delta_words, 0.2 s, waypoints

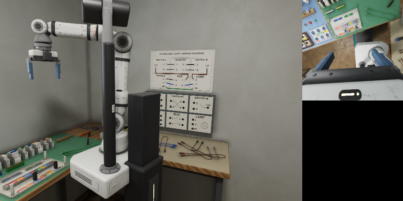R -510 35 867, 0 100 0, 59 0 81, 110. Base. Camera 556, 0 16 99, 100 -2 0

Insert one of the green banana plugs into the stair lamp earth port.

R right 1 near 1 tipaway 0 B531500488
